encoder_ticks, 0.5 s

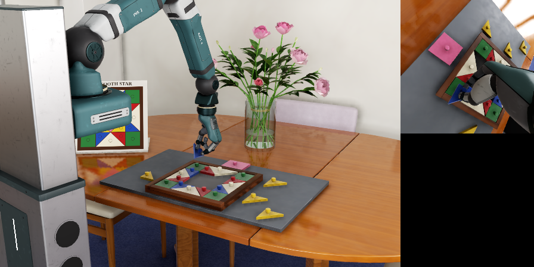R joints -3 58 97 27 89, 555 61 799, -7 60 -80, 4 -80 -60, 3, tips 15 34 124, 16 60 125, 7 44 69. Torso joints 703. Base. Camera -628 -1034 1338, 70 65 -29, 68 -73 -1
2012,2708,3152,2356,3061,3,15,34,124,16,60,125,7,44,69,703,0,0,2048

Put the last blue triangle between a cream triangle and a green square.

2087,2803,2949,2732,3577,0,15,37,123,17,57,124,7,44,69,703,0,0,2048
